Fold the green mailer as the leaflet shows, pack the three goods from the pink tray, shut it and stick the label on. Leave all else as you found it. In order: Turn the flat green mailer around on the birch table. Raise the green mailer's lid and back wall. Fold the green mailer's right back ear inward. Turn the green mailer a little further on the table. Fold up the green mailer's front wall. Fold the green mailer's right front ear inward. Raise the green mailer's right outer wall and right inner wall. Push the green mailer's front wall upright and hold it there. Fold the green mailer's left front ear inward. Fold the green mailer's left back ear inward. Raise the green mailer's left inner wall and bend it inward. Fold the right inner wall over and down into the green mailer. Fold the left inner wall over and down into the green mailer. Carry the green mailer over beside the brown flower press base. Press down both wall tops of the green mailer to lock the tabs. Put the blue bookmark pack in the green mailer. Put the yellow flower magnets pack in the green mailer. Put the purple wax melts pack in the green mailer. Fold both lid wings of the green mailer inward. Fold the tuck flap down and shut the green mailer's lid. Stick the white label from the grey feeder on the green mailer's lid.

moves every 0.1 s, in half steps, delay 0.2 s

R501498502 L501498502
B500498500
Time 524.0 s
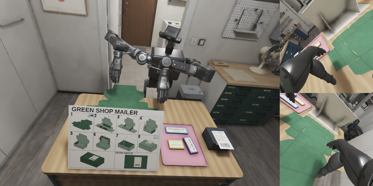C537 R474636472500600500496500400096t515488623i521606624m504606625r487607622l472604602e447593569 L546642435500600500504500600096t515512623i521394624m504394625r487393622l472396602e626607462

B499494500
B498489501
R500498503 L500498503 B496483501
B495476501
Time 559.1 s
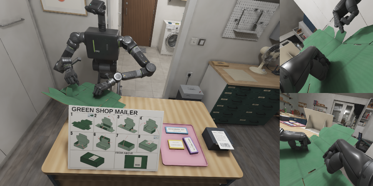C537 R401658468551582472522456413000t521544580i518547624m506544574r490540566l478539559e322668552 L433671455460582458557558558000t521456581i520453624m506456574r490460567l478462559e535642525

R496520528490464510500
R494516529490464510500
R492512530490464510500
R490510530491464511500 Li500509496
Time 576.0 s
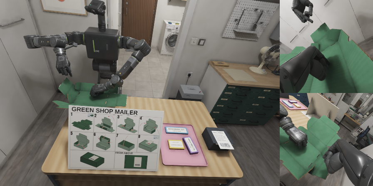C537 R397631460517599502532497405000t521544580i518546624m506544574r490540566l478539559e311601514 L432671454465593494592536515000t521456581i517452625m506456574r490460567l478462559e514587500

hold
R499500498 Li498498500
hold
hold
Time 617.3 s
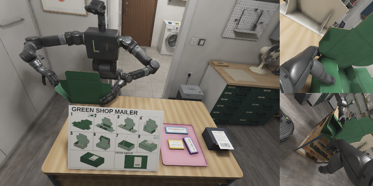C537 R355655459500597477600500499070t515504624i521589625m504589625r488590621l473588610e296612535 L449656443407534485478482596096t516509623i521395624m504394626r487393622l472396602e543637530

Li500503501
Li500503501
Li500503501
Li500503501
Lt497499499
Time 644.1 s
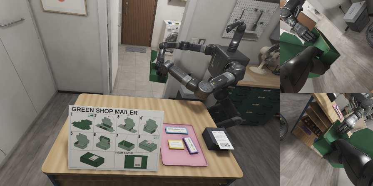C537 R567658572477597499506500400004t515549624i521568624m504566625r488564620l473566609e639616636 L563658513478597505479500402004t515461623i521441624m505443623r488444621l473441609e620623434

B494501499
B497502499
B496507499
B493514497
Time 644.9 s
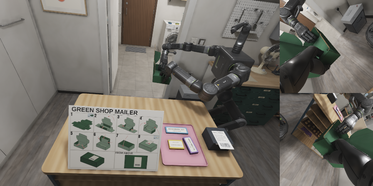C537 R573659566478597499504500400004t515548624i521568624m504566625r488564620l473566609e647616627 L569659507478597505477499403004t515461623i521441624m505443623r488444621l473441609e625623425

B473546491
B471551490
B469555489
B467558489
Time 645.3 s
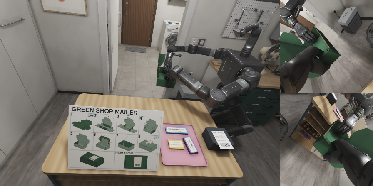C537 R583658551478597499502500400004t515549624i521568624m504566625r488564620l473566609e659616609 L577658491478597505475500403004t515461623i521441624m505443623r488444621l473441609e631623407

B466561488
B465563488
B464564487
B463565487
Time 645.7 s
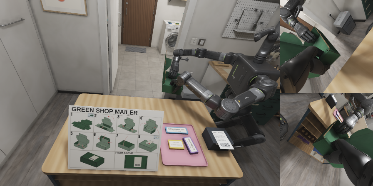C537 R595658528478597500498500400004t515549624i521568624m504566625r488564620l473566609e673616584 L587658469478597506472500404004t515461623i521441624m505443623r488444621l473441609e638623383

Lt503476490m499512493r500502500 B464564487
B465562488
B467560488
B468557489
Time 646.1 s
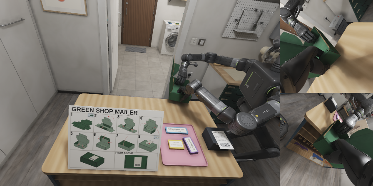C537 R607658504478597501495500400004t515549624i521568624m504566625r488564620l473566609e687616557 L597658445479597507468500405004t515461623i521441624m504443623r488444621l473441609e645623358

B470553490
B473548491
B476544491
B479537492
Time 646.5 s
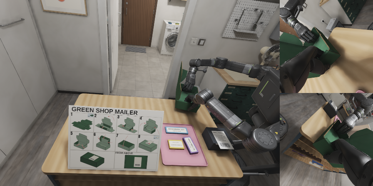C537 R616658481478597502491500400004t515549624i521568624m504566625r488564620l473566609e698616533 L605659423479597508465500406004t515461623i521441624m503443622r487444621l473441609e650623336

B482530494
Rt501524487i501485495m500494498r500494497 B486524495
B490518497
B494511498
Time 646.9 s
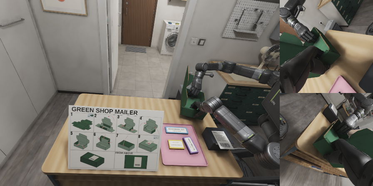C537 R622658468478597503489500401004t515549624i521568624m504566625r488564620l473566609e704616519 L610659410479597508463500407004t515461623i521441624m503443622r487444621l473441609e652623323

hold
hold
hold
hold
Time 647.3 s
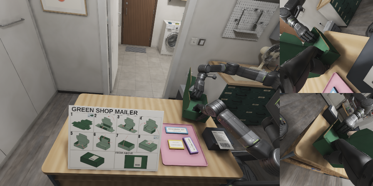C537 R624658464478597503489500401004t515548624i522568624m504566625r487563620l473566609e705616516 L611659406479597508462500407004t515461623i521441624m503443622r487444621l473441609e653623320

hold
R507500502 L507502502
R508508511500498500500 L510508510
R511518522t500522490i499488497m500496499r501495498 L517516520500498500500
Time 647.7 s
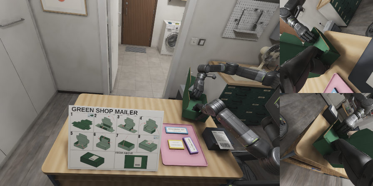C537 R624659465478597502489500401004t515548624i522568624m504566625r487563620l473566609e706616516 L611659407479597508462500407004t515461623i521441624m503443622r487444621l473441609e653623320

R514522527500498500500t500516493i499491498m500498500r501497499 L520520525500496500500t502476489m502511493r501501499
R513526525500498500500 L520524525500496500500
R511526519500498500500m500497499 L516528518
R506528508 L509530509r500503499
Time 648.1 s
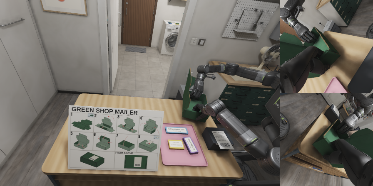C537 R626663469478598502490500400004t515548624i522568624m504566625r488564620l473566609e708618518 L614663411479597508464500407004t515461623i521441624m503443622r488444621l473441609e653625321

R503528500 L504528502t501482493i499510496m501509495r500502499
R502520496 L502520499t501485494i499509496m501507496r500501500
R502508496t500512495i500493498m500498499r500497499 L502512499t500488495i499506497m501506497
R500508497t500504499i500498500m500499500r500499500 Lt500496498i500502499m500502499
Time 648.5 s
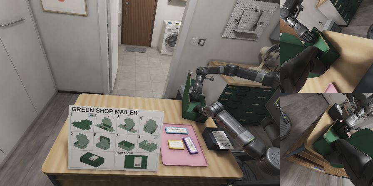C537 R627669471478598502491500400004t515548624i522568624m504566625r488564620l473566609e709621518 L615668413479597508464500407004t515461623i521441624m503443622r488444621l473441609e653628322

Rt500499500i500501500m500501500r500501500l500501500 Lt501500500i501499500m500499500r500499500l500499500
Ri500502500m500502500r500502500l500502500 Lt501500500i501498501r500498500l500498500
Rt500499499i500503500m500503500r500503500l500503500 Lt501501500i500497501m500498501r500497500l500497500
Rt500499499i500503500m500503500r500503500l500503500 Lt500501500m500497501r500497500l500497500
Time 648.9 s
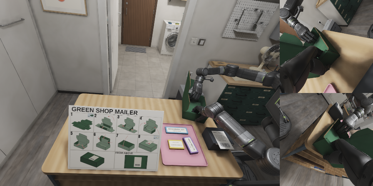C537 R627669471478597502491500400007t515546624i522569625m504567625r488564620l473567609e709622518 L615669413479597508464500407007t515463623i521440624m503442622r488444621l473440609e654629322

Rt500493500i500507501m500506500r500506501l500506500 Lt500507500i500493500m500493501r500492500l500493500
Rt500483500i500510501m500504500r500506501l500504500 Lt500510500i500491500m500490501r500491500l500492500
Rt500482500i499511501m500501500r500504501l500501500 Li500490501m500493502
Rt500488500i499510500m500497500r500500501l500497500 Lt500505501i500492501m500498502
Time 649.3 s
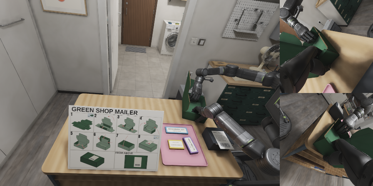C537 R627670471478598502491500400015t515542624i522572625m504572625r488569620l473572610e709622518 L615670413479597508464500407015t515467624i521436624m503437623r488438621l472435609e654629322

Ri499508500m500496500r500498501 Li500494501
Rm500496500r500497500
Rr500497500 Lm501500500r499500500
Rt500499500i501501501
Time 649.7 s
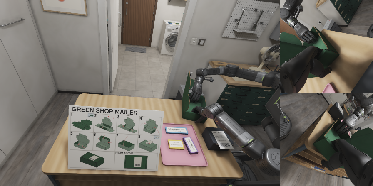C537 R627670471478598502491500400034t515527624i520582625m504570625r488571622l472570610e709622518 L615670413479597508464500407028t515474624i521428625m503433625r488433621l472430609e654629322

Ri501500501 Li500499501
Ri501499501
Ri501498500 Li500500501
Ri501498500
Ri501497500 Li500501500
Ri500497500
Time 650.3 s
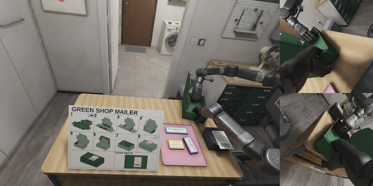C537 R627670471478598502491500400034t515526624i521582626m504568625r488568622l472570610e709622518 L615669413479597508464500407028t515474625i521428626m504433625r487433621l472430609e654629322

R503500500i500496500
Li500501499
Ri500496499 Li500502499
Ri501496499
hold
Li500502500
Ri500498500
hold
hold
Li500502500
hold
Ri500499500
Ri500499501
Li500501500
Ri500500501
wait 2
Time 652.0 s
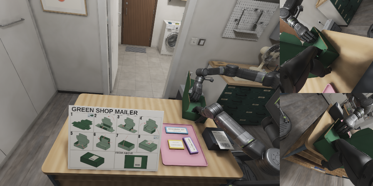C537 R627669471478598502491500400032t515526624i521578626m504568625r488568622l472570610e709622518 L615670413479597508464500407027t515474625i521431625m504433625r487433621l472430609e654629322

hold
hold
Ri500501499 Li500500499
Li500499500
hold
Ri500501500 L502498499
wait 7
Ri500502501
hold
Li501499501
Li501498501
Rm500499500
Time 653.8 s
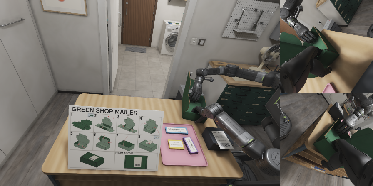C537 R627670471478598502491500400033t515526624i521579626m504568625r488568622l472570610e709622518 L615670413479597508464500407027t515474625i521431626m504433625r487433621l472430609e654629322

hold
Rm501498500
hold
Li500497500
Ri500502500m500498499
hold
Li499498500
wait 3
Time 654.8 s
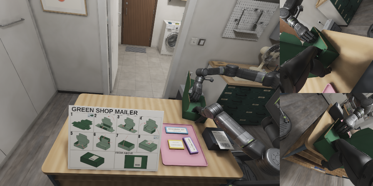C537 R627670471478598502491500400032t515526624i521578626m504567625r488568622l472570610e709622518 L615670413479597508464500407028t515474625i521430625m504433625r487433621l472430609e654629322

Ri501503500
Li501499500
R502498496
R501498492m499500500 L502498499
R503494488 L504492499
R510488483m500501500 L506486498
R521478482i500499499 L506474498i500501500
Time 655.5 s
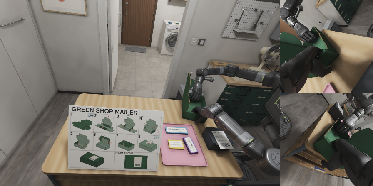C537 R627670470478598502491500400032t515526624i522580625m504567625r488568622l472570610e709622518 L615670413479597508464500407028t515474625i521430625m504433625r487433621l472430609e654629322

R533470484i499497500 L506460498499498498500i500503500
R538462487499502498500i499495500e521480519 L507446500500496493500
R533454491496504495500i500495500e516476515 L504438499501492487500
R522446496495510489500i500495500e507474510 L499436498501488482500i500501500
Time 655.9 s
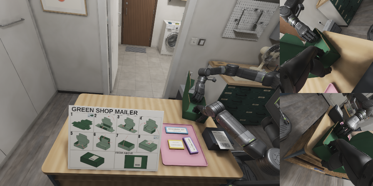C537 R631665467478598502491500400032t515526624i521579625m504567625r488568622l472570610e712619521 L616664412480598507465500406027t515474625i521431625m504433625r487433621l472430609e653626322

R509438499491516481500i500495500e493474500 L498440497500486480500
R502436503490518480500i500495500e488474497 L496452491500488480500
R503452510491514484500i500495500 L497474482501492487500
R506478518495508489500i500495500 L496496478
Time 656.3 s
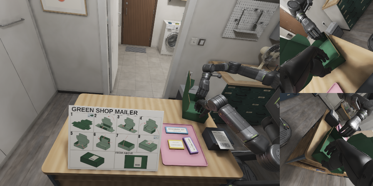C537 R635654466487599499482497402029t515526624i521573625m504567625r488568622l472570610e712614522 L616651412492599507473504404026t515474625i521432625m504433625r487433621l472430609e651620323

R508498521498504494500 L497508480499498498500
R507512517 L499514486
R504520509 L501518492
R502518503 L500516497
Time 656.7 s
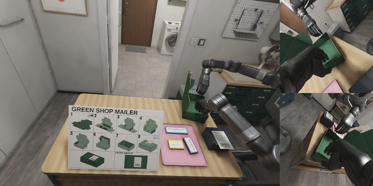C537 R637650470494600496476495403026t515526624i521567625m504567625r488568622l472570610e714613523 L615651408496600506476505403026t515474625i521432625m504433625r487433621l472430609e652621321

R503512500 L500512497
R503508500
L500508497
hold
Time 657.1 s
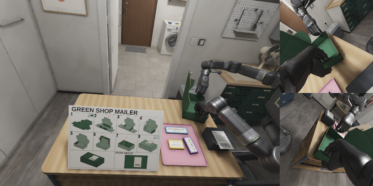C537 R637653470493600496476495403026t515526624i521567625m504567625r488568622l472570610e714614523 L615653408496600507476506403026t515474625i521433625m504433625r487433621l472430609e652622321

hold
Rm500500501
L500510497i499500501
R503510500 L500512497
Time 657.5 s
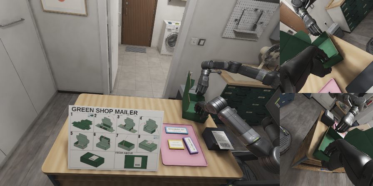C537 R637653470493600496476494403026t515526624i521567625m504567625r488568622l472570610e714615523 L615653408496600507476506403026t515474625i521433625m504433625r487433621l472430609e652622321

R501514502 L500516497
R502520503m500501501 L499522496
R504526505 L498530494i500499501e504504492
R505532506i500501501 L498536494
